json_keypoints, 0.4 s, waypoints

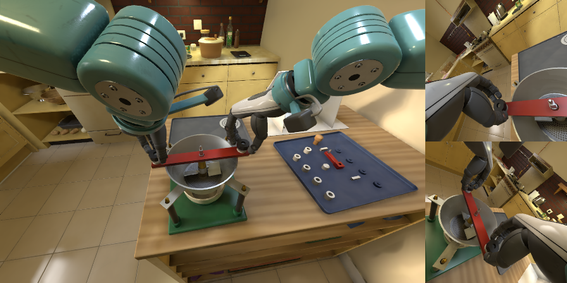R 438 -61 1061, -1 -1 -100, 71 71 -1, 30, tips 16 24 125, 24 69 125, 6 70 125. L 401 132 1062, 0 0 -100, -71 -71 0, 31, tips 15 -24 124, 24 -70 125, 7 -69 125. Base. Camera 180 3 1299, 74 2 -67, 3 -100 0
{"right": {"points": [438.9, -59.8, 1180.9, 420.2, -78.6, 1061.2, 455.7, -42.8, 1060.7], "thumb": [15.8, 24.1, 124.5], "index": [24.1, 69.3, 125.3], "middle": [5.9, 69.8, 125.0]}, "left": {"points": [400.8, 132.0, 1182.3, 383.0, 114.1, 1062.3, 418.9, 150.0, 1062.4], "thumb": [15.4, -23.7, 124.2], "index": [23.9, -69.5, 125.0], "middle": [6.8, -69.5, 125.0]}, "base": [0.0, 0.0, 0.000]}

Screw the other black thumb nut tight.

{"right": {"points": [439.0, -59.8, 1180.6, 439.3, -84.2, 1060.7, 438.1, -37.0, 1060.4], "thumb": [14.8, 27.6, 124.5], "index": [24.0, 66.8, 125.3], "middle": [5.9, 67.8, 125.0]}, "left": {"points": [400.5, 132.7, 1182.0, 401.4, 107.9, 1062.1, 399.9, 157.1, 1062.0], "thumb": [15.3, -26.1, 124.2], "index": [23.9, -68.4, 125.0], "middle": [6.8, -67.5, 124.9]}, "base": [0.0, -0.2, 0.000]}
